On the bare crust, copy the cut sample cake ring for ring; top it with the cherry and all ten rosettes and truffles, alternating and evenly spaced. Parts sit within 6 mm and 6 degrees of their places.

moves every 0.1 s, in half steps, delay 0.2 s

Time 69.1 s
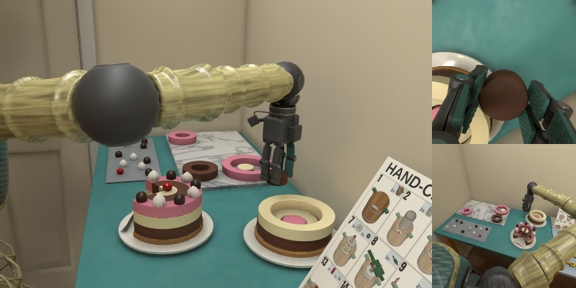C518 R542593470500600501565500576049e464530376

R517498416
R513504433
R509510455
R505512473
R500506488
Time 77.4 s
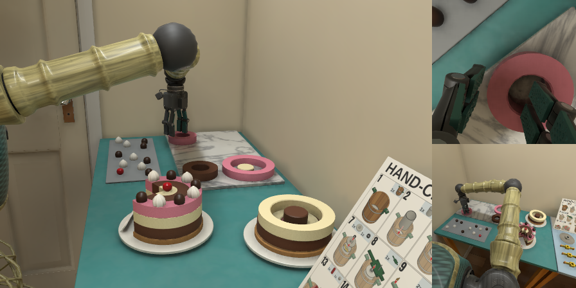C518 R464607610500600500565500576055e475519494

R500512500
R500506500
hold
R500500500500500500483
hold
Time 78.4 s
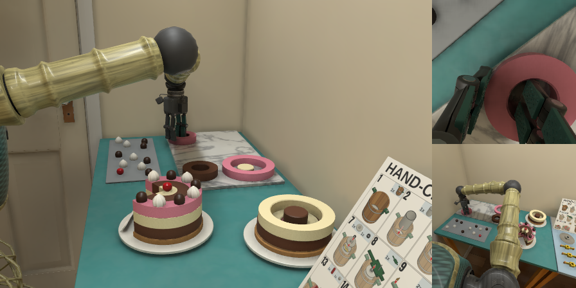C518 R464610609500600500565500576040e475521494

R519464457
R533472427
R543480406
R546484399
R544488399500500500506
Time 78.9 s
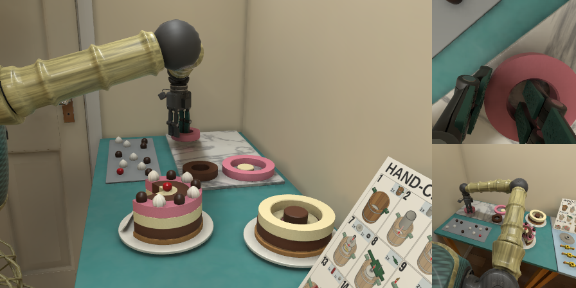C518 R471603595500600501565500576040e479516479

R544488401e516502399
R544488399
R544488399
R544488399
R546488401
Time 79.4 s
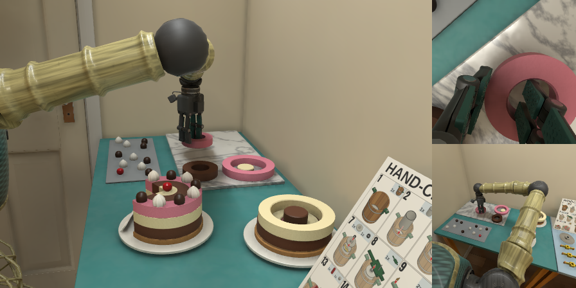C518 R483600568500600501565499576040e483515450

R546488399
R546488399
R544486401498500500508
R544486401
R544486401e482518407
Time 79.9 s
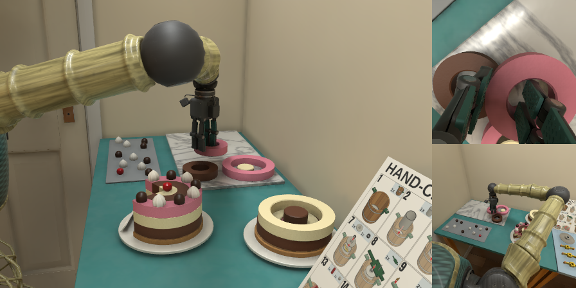C518 R496597540500600501565500576039e480516423

R546486401
R546490401
R544488401
R544486401
R544486401
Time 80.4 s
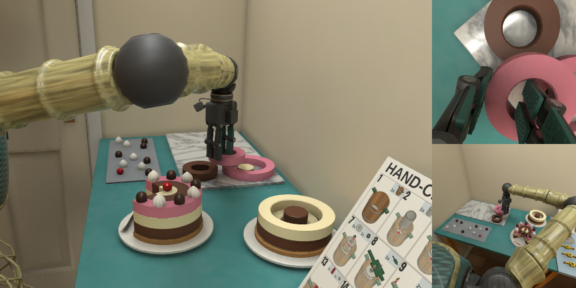C518 R508594512500600500565500576039e474521398

R544488401
R546486401
R546486401e466532432
R546486401e467532439
R544488401
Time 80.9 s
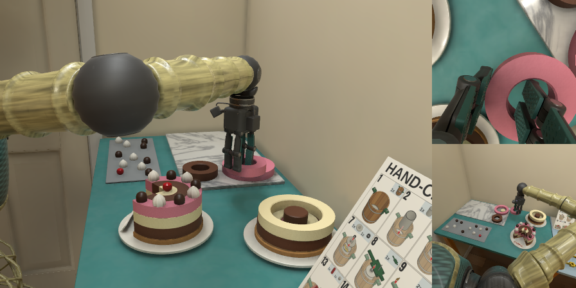C518 R520591485500600500565500576039e465528378

R546486401
R546486401500500498500
R544486401
R544488403
R542492408
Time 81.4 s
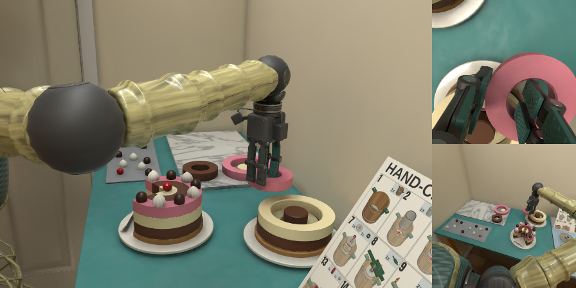C518 R533588457500600501565499576039e456534364

R535504423
R528514442
R518518463
R510516482
R501508494
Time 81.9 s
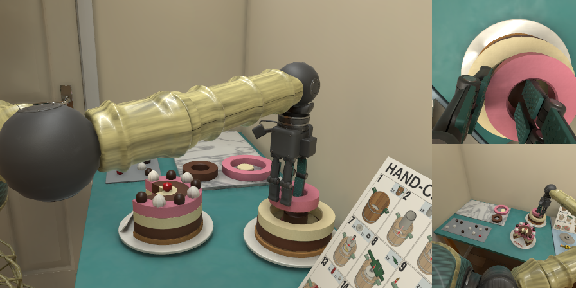C518 R542590438500600501565500576039e451538358

R498500502
hold
hold
hold
hold
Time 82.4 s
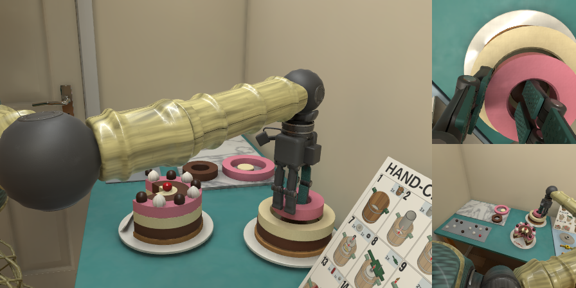C518 R542592436500600500565500576040e451538358

R495496507
R494496509
hold
hold
hold
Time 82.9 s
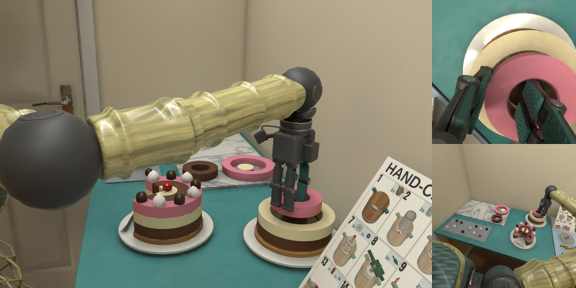C518 R541591438500600500565500576040e452538359

hold
R501512494
R504524489
R504528491
R501528494
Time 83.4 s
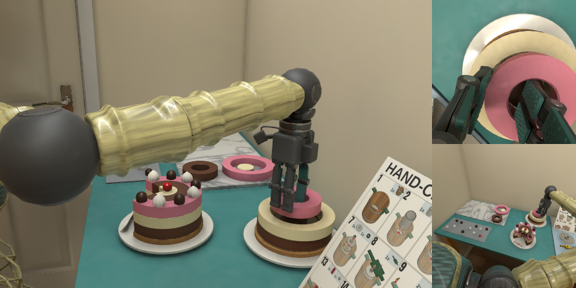C518 R542593437500600500565500576040e451539358

R501522496
R500516498
hold
hold
hold
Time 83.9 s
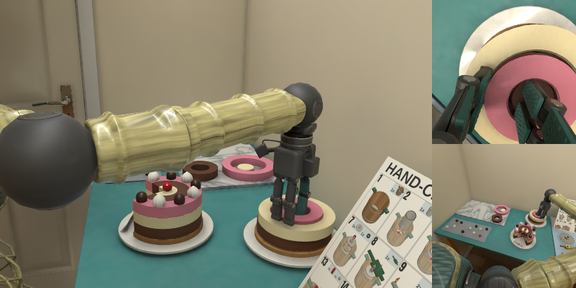C518 R542599436500600500565500576040e451540358

hold
R497496504
hold
R498496502500500500510
R498498502500500500507
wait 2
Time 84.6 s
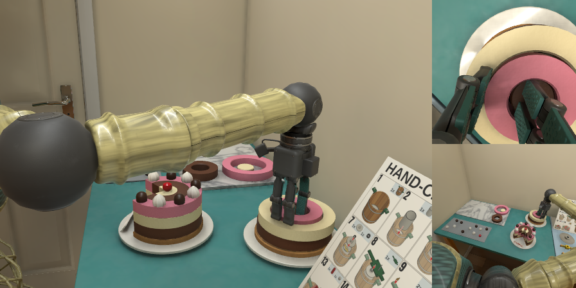C518 R542598436500600500565500576048e451540358

R500494502
R499482504500502500500
R496468511500504500496
R488470538500514500500
R480482569500524500500
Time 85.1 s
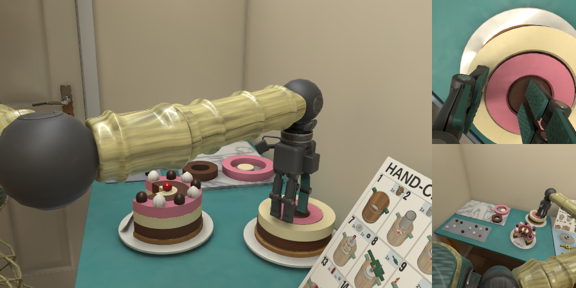C518 R542595437500600500567500575043e451539358

R478494591498530500500
R474502599500534500500e533484541
R472504602500536500500
R472506601500536500500
R476506601500536500500
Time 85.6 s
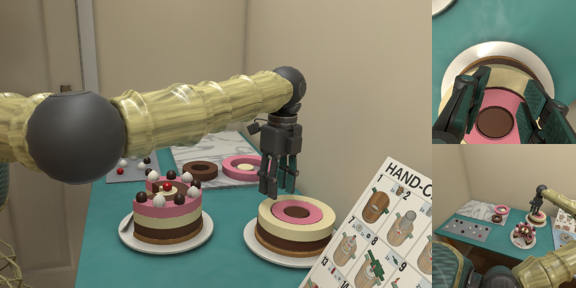C518 R536593460500600500585500553043e459533368

R477508597500536500500
R477508595502536500500
R478510591502536500500
R478510591502536500500e532486563
R477508595502534500500
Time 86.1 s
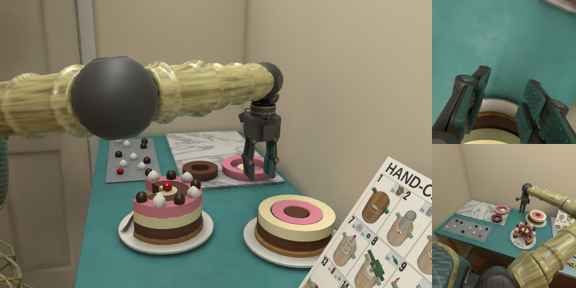C518 R530595487500600500598500521043e469526385

R474504599502534500500
R473504599500536500500
R474506599500536500500
R476506599500534500500
R474506599500534500500
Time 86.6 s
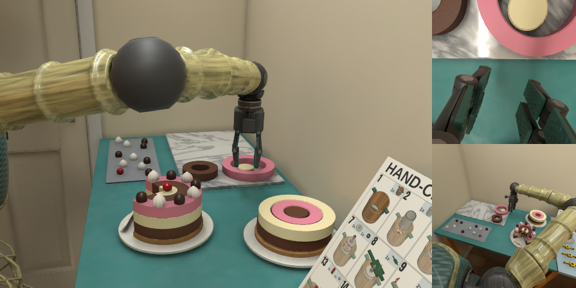C518 R523597514500600500599500487043e477520405

R474506599502536500500e519490581
R476506593502534500500e517494579
R479508588500530500500e514494576
R481512576500524498500
R484516560500518498500
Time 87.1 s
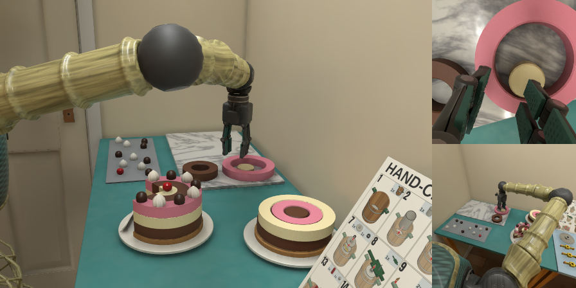C518 R517600542499600500589500455043e482517428

R490514539502510498500
R494512521502504500500
R496508509
hold
hold
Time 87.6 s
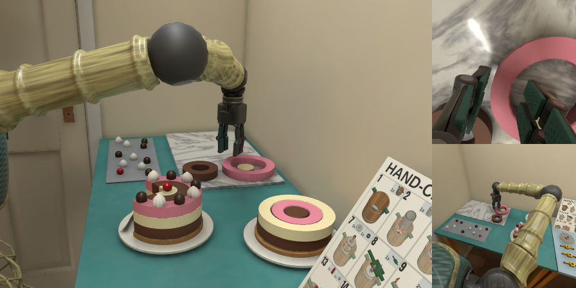C518 R515603550500600500586500449043e483517437

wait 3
R500500500
R501500496
R503502496
R500500498
hold
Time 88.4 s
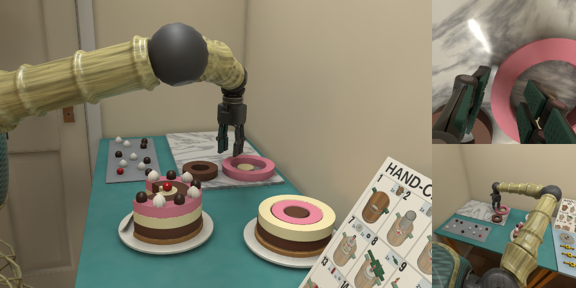C518 R515603549500600500586500449043e483518437

hold
R498514502
R498528502
R500536502
R500532502
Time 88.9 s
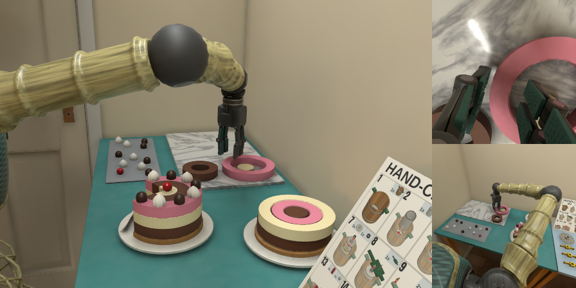C518 R515607549500600500586500449043e483519437

R498526502
R498518500
hold
hold
R500498502500500500485
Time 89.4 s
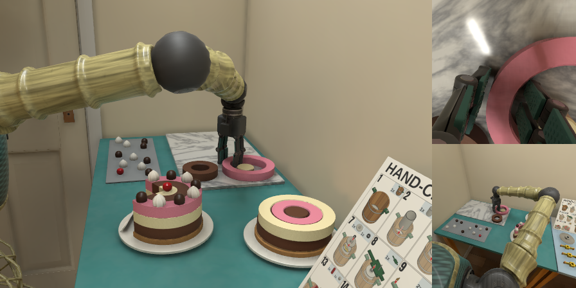C518 R515613549500600500586500449043e484521438

hold
hold
hold
R500496500
R500482500500500500496
R498464498
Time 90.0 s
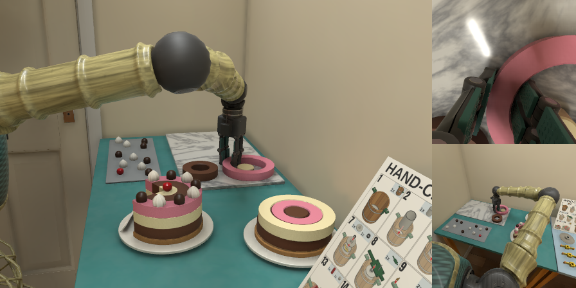C518 R515613549500600500586501449030e484521438

R500440490
R503426476498500498500
R509440445
R515468415
R520484400500500500496e486510407
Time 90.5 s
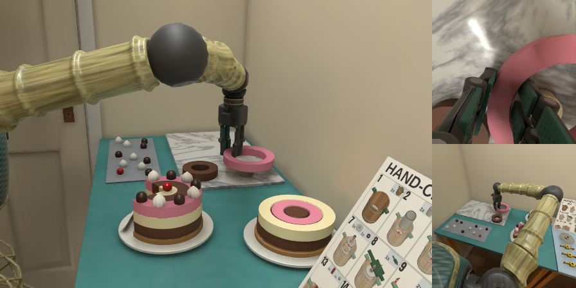C518 R516600545500600501586500449029e481515430

R520486400500500500508
R517484401
R517484401
R517484401
R518486400
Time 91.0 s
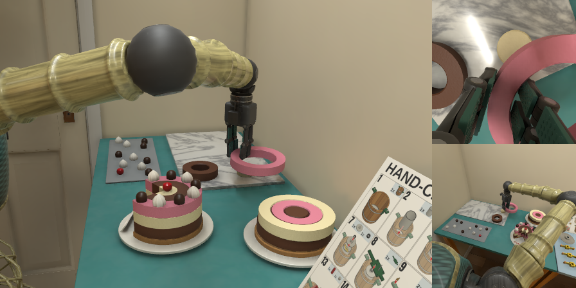C518 R521595516500600501586501449029e476518405

R518484400
R517484401
R517484401
R517486401e467532430
R519484402e466534434
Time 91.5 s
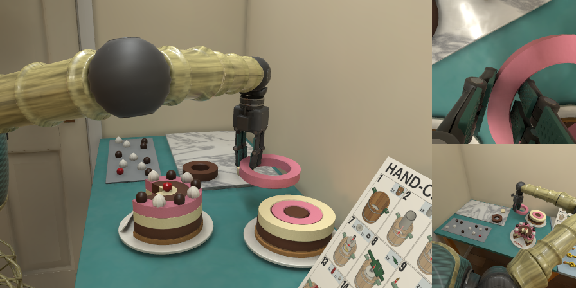C518 R526592491500600501586501449029e467523383

R519486402e463526438
R517486405
R515492411
R514504427
R511514445
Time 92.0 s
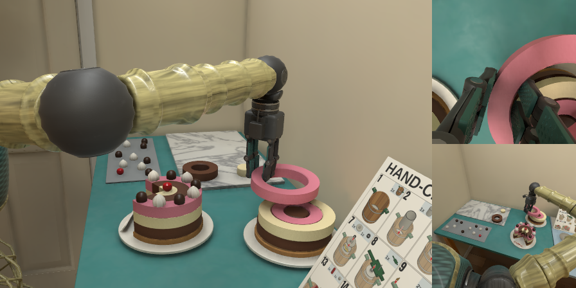C518 R531589464500600501586501449029e457531366

R507518467
R502516482
R499508494
R498500502
hold
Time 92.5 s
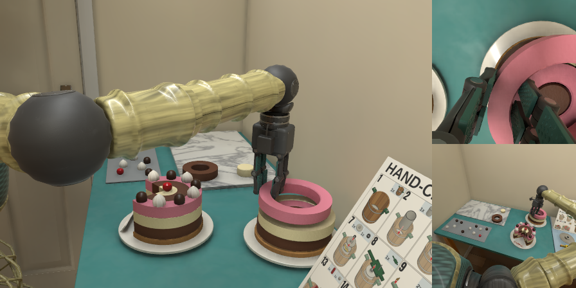C518 R533593452499600501586501449029e454535362

hold
hold
hold
hold
R498498502
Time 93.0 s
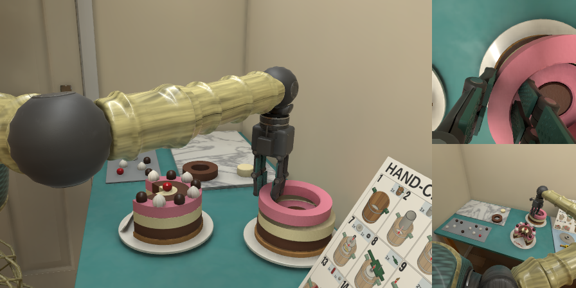C518 R533593453500600500586501449029e454534362

hold
hold
R499506496
R497512493
R497512495
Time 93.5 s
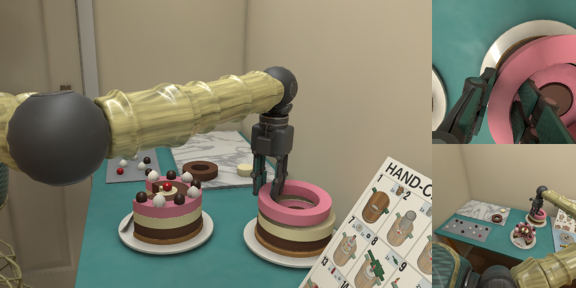C518 R533594452499600500586501449029e454535362

R496510499
hold
hold
hold
hold
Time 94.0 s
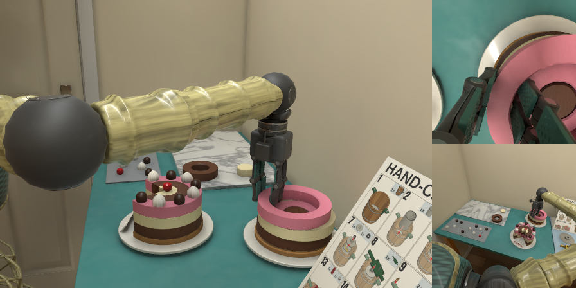C518 R532596452500600500586500449029e453536361

R500498502
R500496500
hold
R500496502500500500513
hold
R498498502
hold
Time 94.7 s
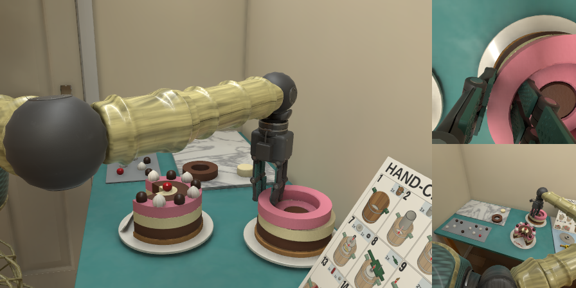C518 R533596452500600500586500449042e454536361

R498496500
R500480502
R499462506500500500521
R495446524
R495446548
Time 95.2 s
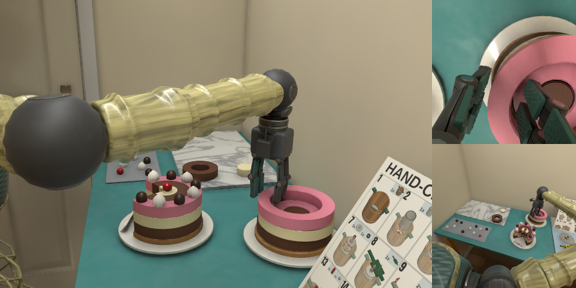C518 R533592452500600500586500449046e453535361

R493472578
R491504600
R491520608e544472568
R491524608e543480570
R492524604
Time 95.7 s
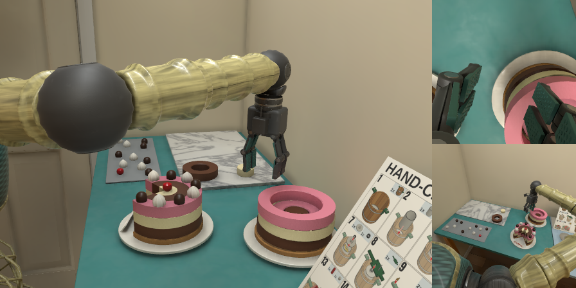C518 R531588476500600500586500449063e462526375

R494524605
R491524606
R491524606
R491522606
R492522604
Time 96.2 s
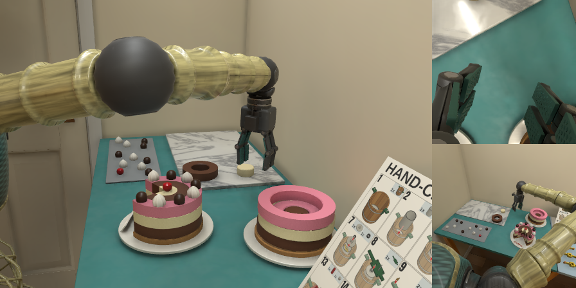C518 R529594502500600500586500449063e473520397

R492524602
R493524598
R494524582e521508571
R496524564
R498522542
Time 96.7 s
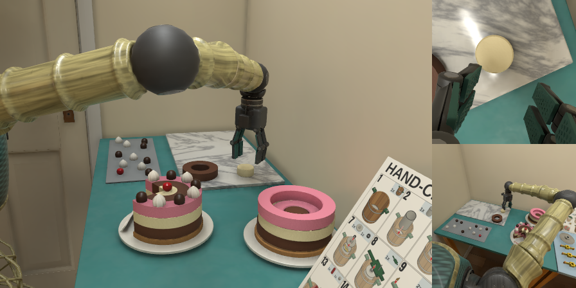C518 R527600528500600500586500449063e480518420

R497516526
R498508512
hold
hold
hold
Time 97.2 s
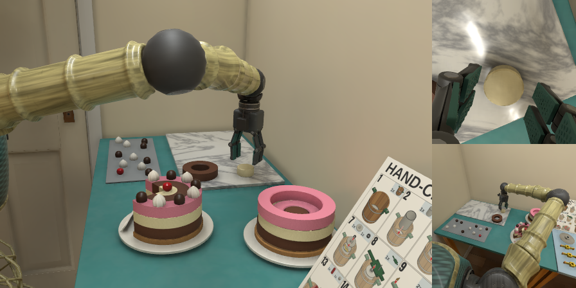C518 R527604535500600500586500449063e482520426

hold
hold
R500498498
hold
R500500500
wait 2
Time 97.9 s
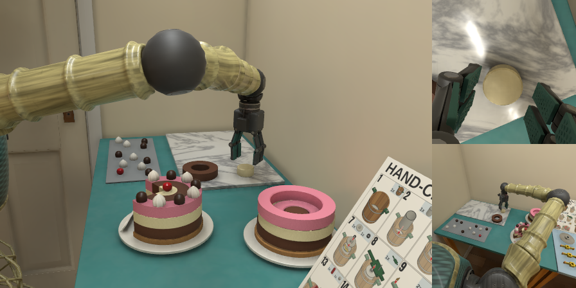C518 R527604534500600500586500449063e482520426

R498512500
R496526499
R496532501
R498532502
R498524500
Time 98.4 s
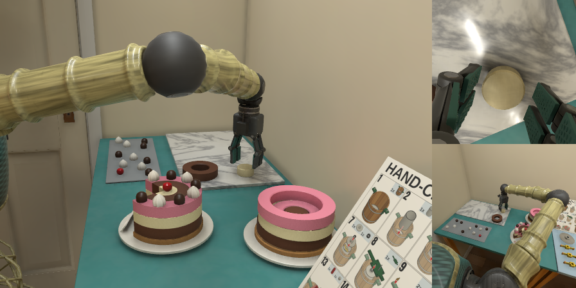C518 R527609534500600500586500449063e482521426

R500516500
hold
hold
R498500502500500500482
hold
